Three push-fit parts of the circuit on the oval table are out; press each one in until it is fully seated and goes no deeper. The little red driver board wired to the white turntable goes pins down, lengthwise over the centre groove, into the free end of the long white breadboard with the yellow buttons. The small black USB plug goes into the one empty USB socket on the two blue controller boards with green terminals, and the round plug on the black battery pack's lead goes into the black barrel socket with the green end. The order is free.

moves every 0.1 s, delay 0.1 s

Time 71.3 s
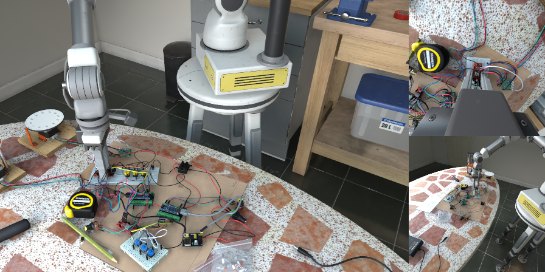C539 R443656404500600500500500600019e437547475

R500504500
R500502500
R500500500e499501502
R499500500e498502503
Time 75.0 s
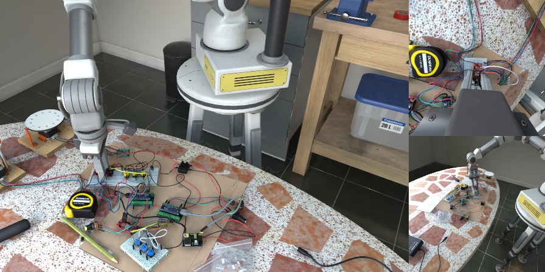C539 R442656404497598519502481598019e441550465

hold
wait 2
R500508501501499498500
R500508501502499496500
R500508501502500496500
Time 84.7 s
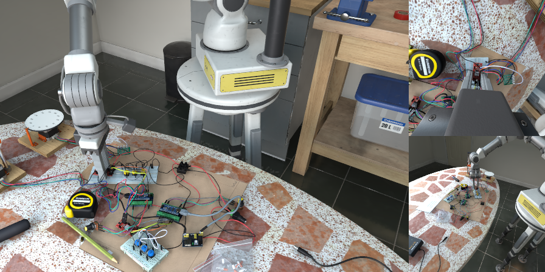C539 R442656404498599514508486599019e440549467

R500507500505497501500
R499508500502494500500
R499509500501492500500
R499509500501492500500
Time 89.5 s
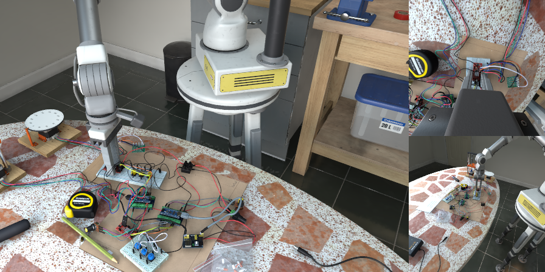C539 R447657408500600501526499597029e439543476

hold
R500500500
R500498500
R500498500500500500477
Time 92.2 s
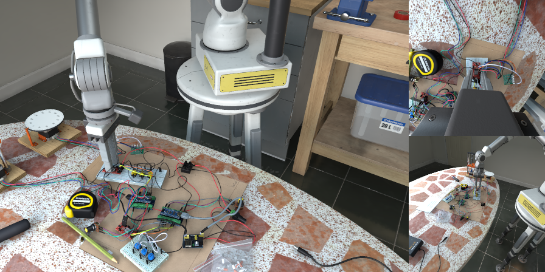C539 R447653407500600501526499597017e440541477

R500500500500500500497
R500500500500500500497
R500500500500500500497
R500500500500500500497
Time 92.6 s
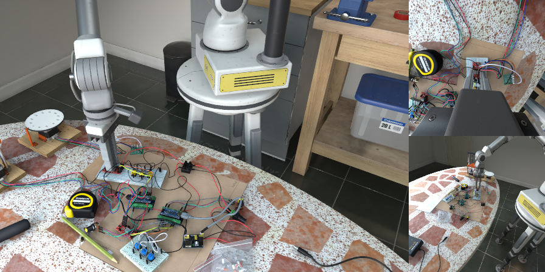C539 R447653407500600501526499597011e440541477

R500500500500500500497
hold
R500500500500500500497
hold
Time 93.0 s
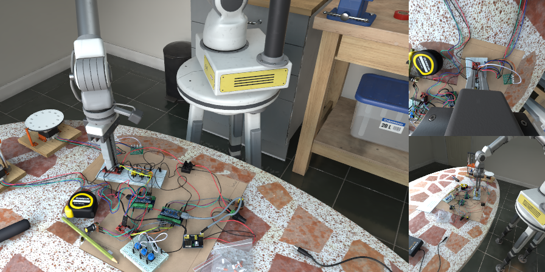C539 R447653407500600501526499597000e440541477

hold
R499502498500496500500
R498504497499493500500
R499507497499494500500e496509500
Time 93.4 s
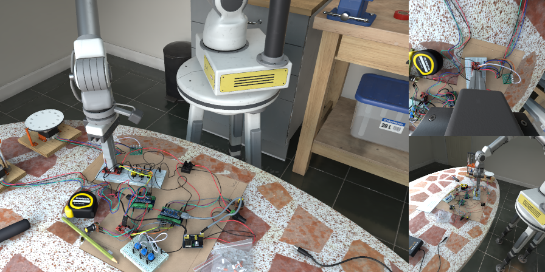C539 R447653407500600501524499597000e440541476

R499508498
R500510499
R500513499
R500516500
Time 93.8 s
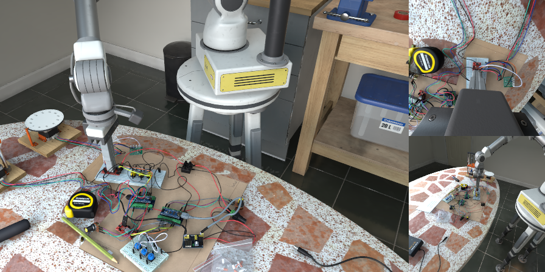C539 R446654406500600500519500598000e439543476

R500519500
hold
R500519500
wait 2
R500521500
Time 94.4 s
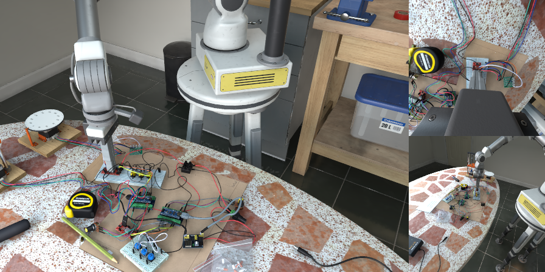C539 R446654406500600499519501598000e439543476

R500522500
R499502499
hold
R499502499
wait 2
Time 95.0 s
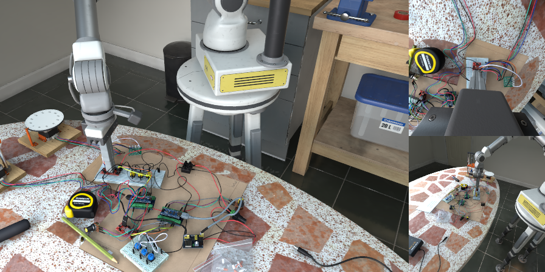C539 R446654406500600500519500598000e439543476

R501500500
R501492500
R501480500e502490507
R501464500e505481511
R503454498500500500506e509475511
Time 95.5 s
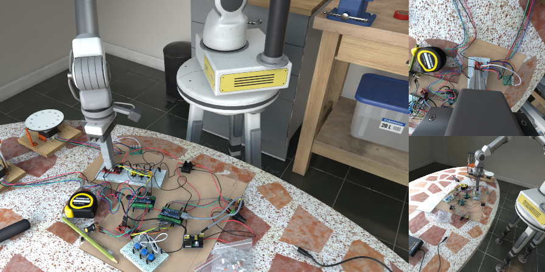C539 R446650406500600500519500598000e440540477

R515455491500502500500e514474503
R529462485500504500506e516479492
R542478479500505500500e516486480
R547491476500506500503e516492471
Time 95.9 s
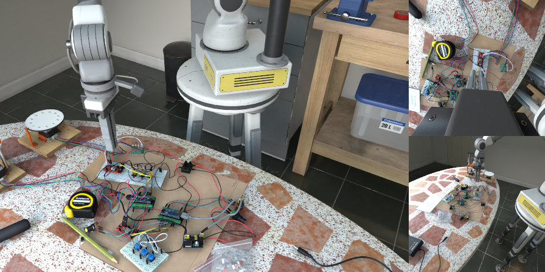C539 R454632402500600500523500597005e446529477

R550500473500507500500e516497466
R550501473500507500504e518500464
R551501473500507500500e519501464
R550502474500506500500e521502465
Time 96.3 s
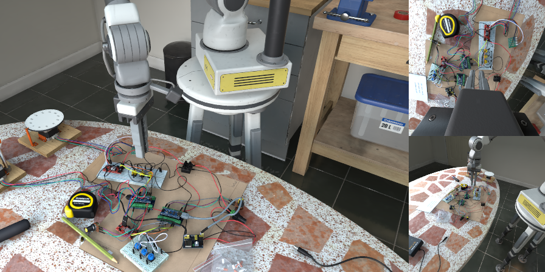C539 R474631391499600500532500595009e454529462

R551502474500506499500e523504465
R550502473500507499504e524505466
R551501473500507500500e526506466
R551500473499507500503e528507466
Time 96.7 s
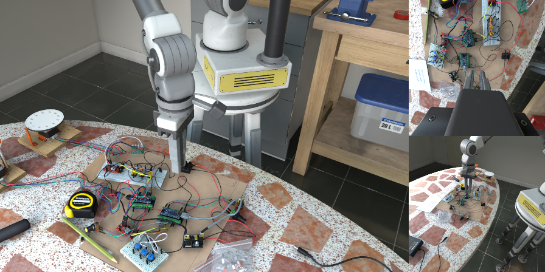C539 R495632381500600500541500591013e464531448

R550501474499506500500e529508468
R549501474500506500500e531510469
R550501473500506500500e534512469
R551501473500507500504e535513471
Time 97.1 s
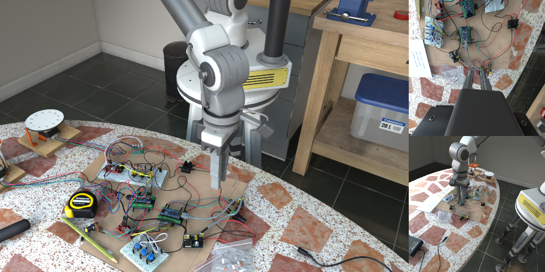C539 R515632370500600500549500587016e477535435

R551501473499507500500e537514472
R550501473499507500500e539515474
R550502473499507500500e541518476
R550506474500506500504
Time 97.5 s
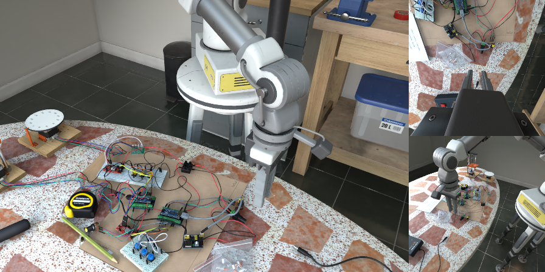C539 R536632359500600500557500582020e493541424

R544517478500506500500
R535528483499505500500
R520535490499503500500
R508534496
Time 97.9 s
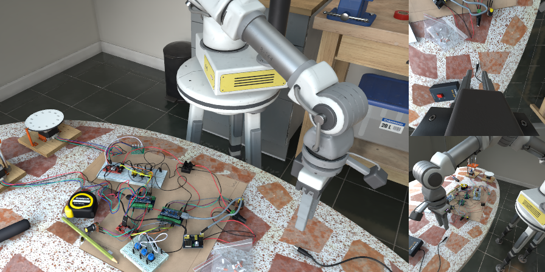C539 R553640351499600500563500578024e507552417

R500528500
R499522501e496514497
R499512501e496508499
hold
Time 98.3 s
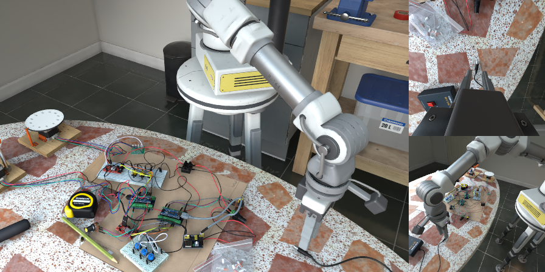C539 R553650351499600500563501577024e507556416

hold
hold
hold
R499507500
R499514499500501500497
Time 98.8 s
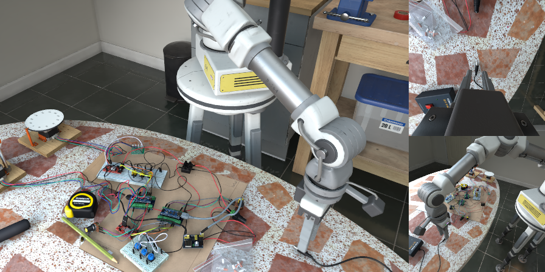C539 R553651351500600500563501577024e507557416

R500518500
R500515500500500500500
R500513500
R500510499
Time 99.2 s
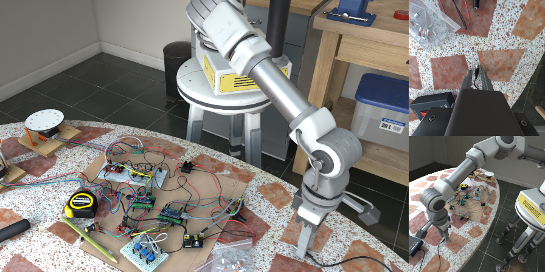C539 R553657351500600500564500577021e508560415

R500506500
hold
hold
R500501500500500500489
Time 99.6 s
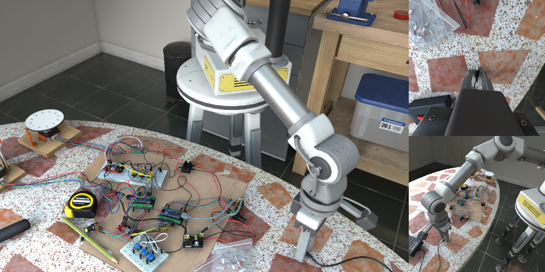C539 R553659351500600500564500577021e508561415

hold
hold
hold
R499501500500500500490
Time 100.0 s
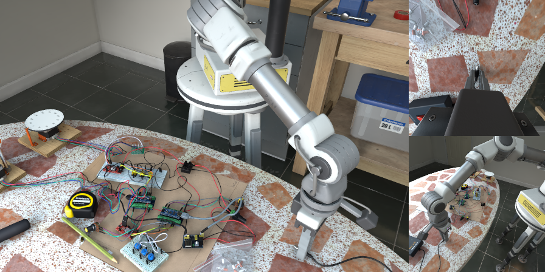C539 R553659351500600500564500577010e508561415

hold
hold
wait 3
R494498505
R487496510
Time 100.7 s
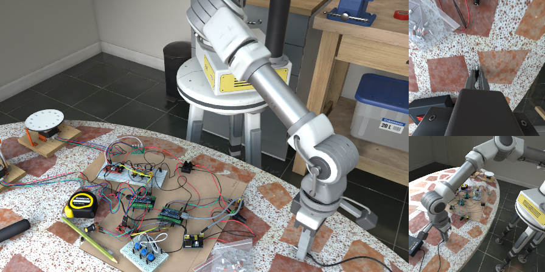C539 R553659351500600500564500577008e508561415

R480495513
R478497514500499500500e476488507
R475499515
R475500514500498500500
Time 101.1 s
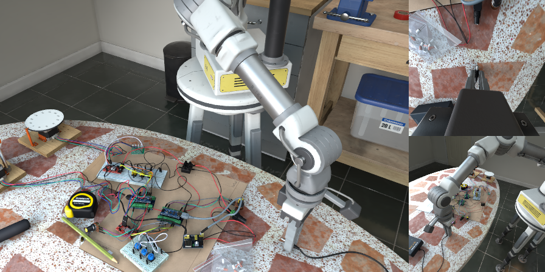C539 R546658356500600500563500577008e500556417

R475502514
R477502514501499500500
R481503513
R486502510
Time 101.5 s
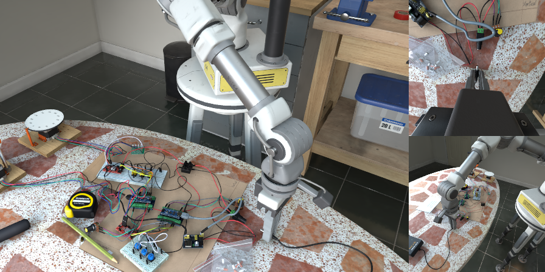C539 R535659362500600500562500579008e490551421

R490502507
R492502506
R495502504
R498501502
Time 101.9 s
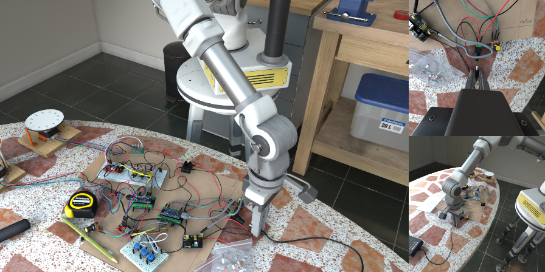C539 R532659365500600500562500579008e488550422

hold
hold
R498501500e504496500
R496501499e505494501
R495501499e504494501
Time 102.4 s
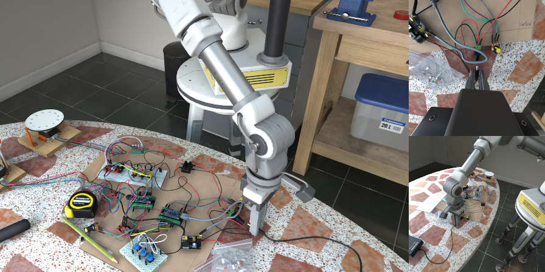C539 R531659365500600500562500579008e489549423

R495500499e502496501
R496500499e502497500
Re501499500
hold
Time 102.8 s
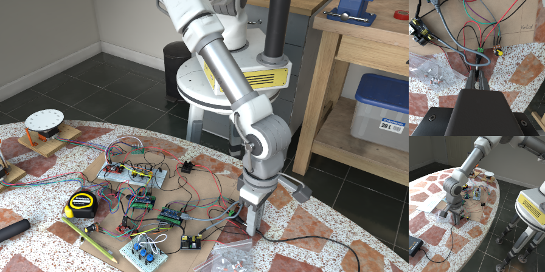C539 R529659365500600500562500579008e489548423

hold
hold
R500500501e504495501
R499500501e506493501
R498500502e505493501
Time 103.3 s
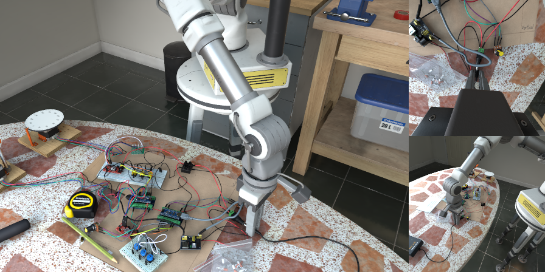C539 R529659365500600500562500579008e490547423

R497500502e504494501
R497500502e504494501
R497500502e504494501
R496500502e504494501
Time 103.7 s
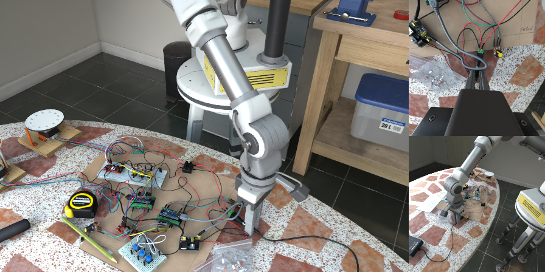C539 R529659366500600500562500579008e492544423

hold
hold
hold
hold
R498500500e505497500
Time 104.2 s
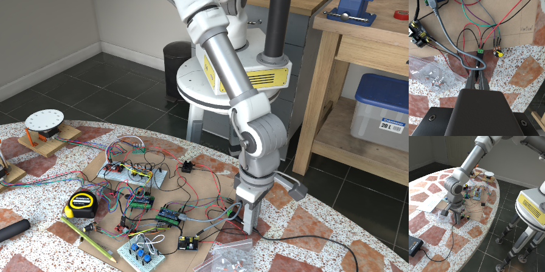C539 R528659366500600500562500579008e493543423

Re506495501
R497499501
R496500502e504495501
R496500503e505494501
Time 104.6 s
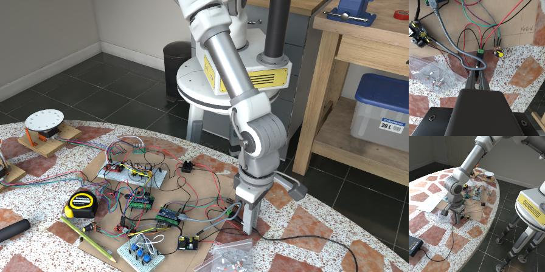C539 R527659366500600500562500579008e495541424

hold
hold
hold
R500500499
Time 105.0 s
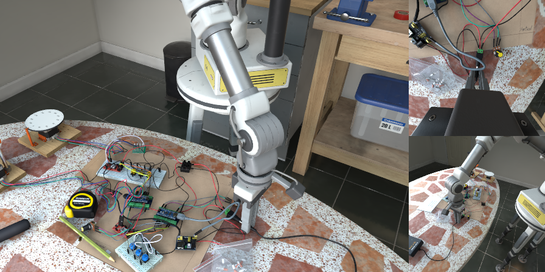C539 R527659367500600500562500579008e496540424

R501500498
hold
hold
R500499500
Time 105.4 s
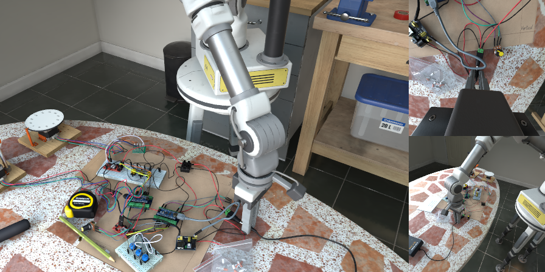C539 R527659366500600500562500579008e496541424

hold
hold
hold
R499501500499504500500
R499501499499507500500e506497500
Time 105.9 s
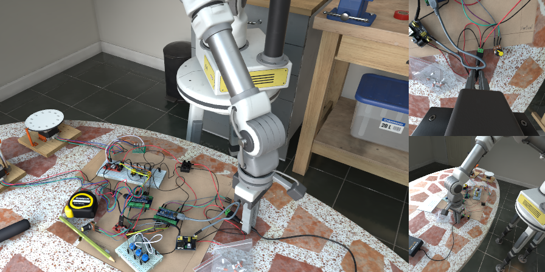C539 R527659366500600500562500579008e496540424

hold
hold
hold
R499500499
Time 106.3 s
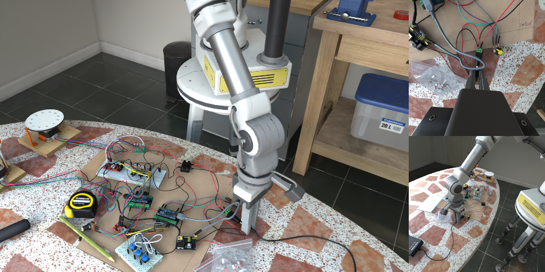C539 R527659366500600499566500575008e498540424

Re505498499
hold
R500499500500501500500
hold
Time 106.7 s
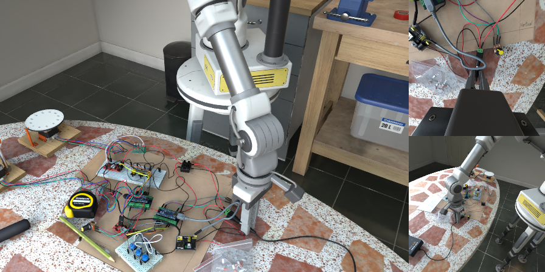C539 R527659365500600499566500575008e499539424

hold
hold
hold
R500501501e505498500
R499501501e508497500
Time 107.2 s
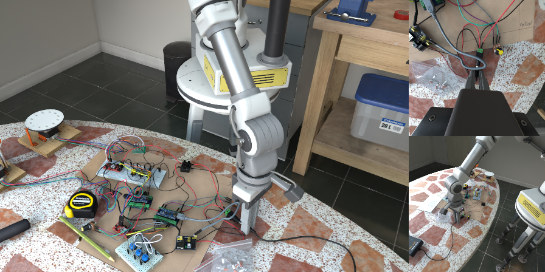C539 R527659366500600500567500574008e499539424

Re507497500
R499499501
R498500501e505497500
R497500502e506496500
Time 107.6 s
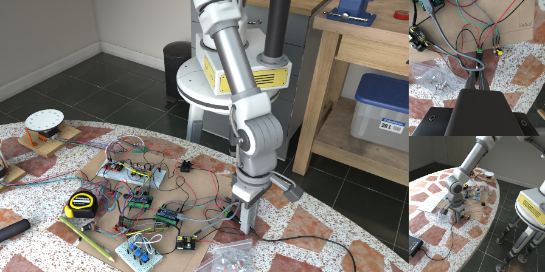C539 R526659366500600499567500574008e501537424

R497500502e506496501
hold
hold
hold
